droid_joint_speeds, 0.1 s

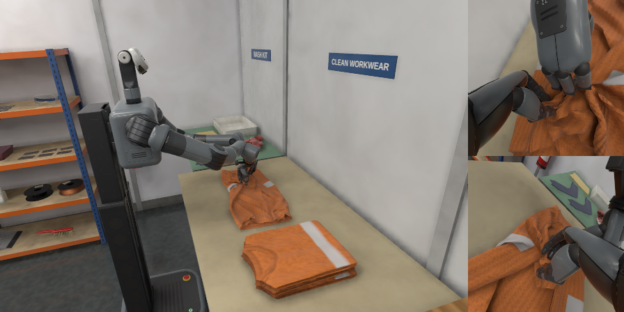R joints 60 11 -71 62 83 -56 -46, 542 119 42, 3 -12 -99, -15 98 -12, 30, tips 17 24 124, 26 70 125, 6 70 125, -15 70 121. L joints 23 34 -29 87 47 -65 -12, 594 211 44, -14 10 -99, -76 63 17, 0, tips 16 -34 125, 24 -51 125, 6 -49 125, -13 -48 121. Torso joints 744. Base. Camera 181 -1274 791, 20 90 -38, 97 -24 -6

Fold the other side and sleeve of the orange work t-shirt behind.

[0.01, 0.02, 0.00, -0.12, 0.02, -0.03, -0.08, 0.68, 0.000, 0.000, 0.000, 0.000, 0.000, 0.000, 0.000, 0.000, 0.000, 0.000, 0.000, 0.000, -0.01, -0.02, -0.02, -0.05, -0.01, 0.05, -0.02, 1.00, 0.000, 0.000, 0.000, 0.000, 0.000, 0.000, 0.000, 0.000, 0.000, 0.000, 0.000, 0.000, 0.023, 0.000, 0.000, 0.00]
